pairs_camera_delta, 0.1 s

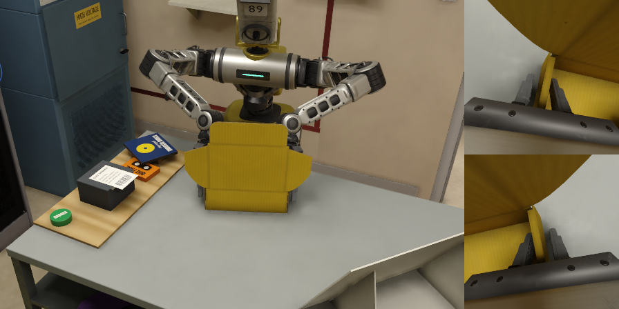R -71 111 1510, -4 100 7, -100 -4 4, 30. L 155 120 1498, -3 100 5, -100 -3 4, 30. Camera 933, 1 -84 -54

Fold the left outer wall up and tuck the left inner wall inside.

R: position x=+0 y=-14 z=-9 rotation rx=-0.1 ry=-0.2 rz=+0.0 | L: position x=+1 y=-12 z=-8 rotation rx=-0.4 ry=+0.0 rz=+0.2
